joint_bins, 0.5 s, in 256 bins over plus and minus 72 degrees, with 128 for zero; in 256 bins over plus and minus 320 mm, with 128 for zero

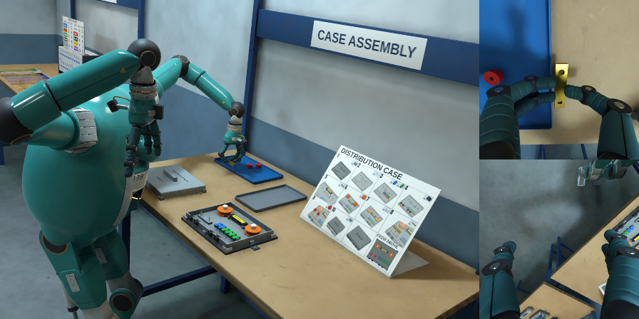R joints 119 110 -70 113 122 -115 -53, 298 -400 381, 1 0 -100, 0 100 0, 126, tips 0 -75 146, 12 74 147, -12 74 147. L joints 62 108 -78 103 -76 60 -126, 335 539 49, -2 -2 -100, -68 -73 3, 10, tips 0 15 129, 12 -12 130, -12 -12 131. Torso joints 467. Base. Camera 678 -1378 780, -15 93 -34, 98 19 9

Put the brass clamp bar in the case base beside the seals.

128 128 128 128 128 128 128 255 128 128 128 128 128 128 128 128 128 145 114 128 157 116 139 177 0 128 128 128 128 128 128 128 128 128 128 128 128 128
